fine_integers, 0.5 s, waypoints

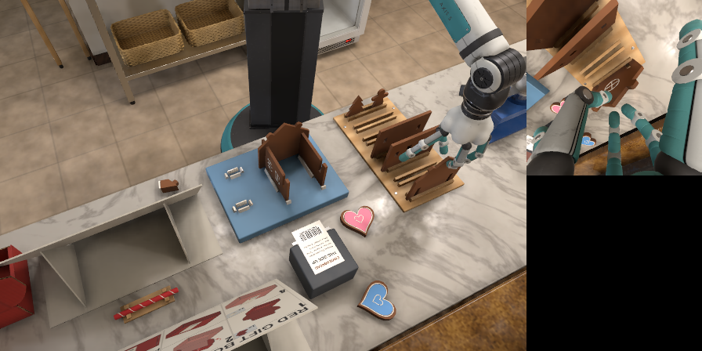R 707 375 163, 4 2 -100, 91 42 5, 24, tips 0 -20 147, 112 -37 129, 12 16 147, -12 16 146, -112 -36 129. Base. Camera 1266 -59 927, -55 -1 -83, 0 100 -2
70749,37472,16340,16794,26261,645,2369,0,-1964,14683,11238,-3690,12893,1159,1614,14669,-1171,1624,14633,-11249,-3649,12934,0,0,0

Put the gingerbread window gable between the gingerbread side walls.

70817,37480,14463,16788,26250,670,827,0,-1050,14691,11246,-3688,12884,710,898,14691,-731,1038,14653,-11280,-3611,12917,2,1,0
